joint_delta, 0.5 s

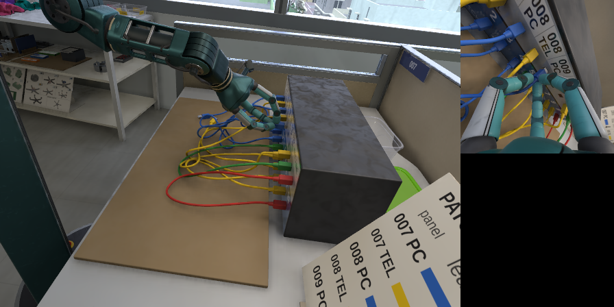R joints 47 -5 88 42 -62 26, 423 -262 115, 59 -55 -59, -38 -83 40, 7, tips 0 -16 152, 10 6 152, -7 4 151. Torso joints 800. Base. Camera -40 -687 442, 52 64 -57, 81 -59 7

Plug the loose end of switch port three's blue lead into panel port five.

R500523485496494507493t500504499i494497497m504498498 B500500500
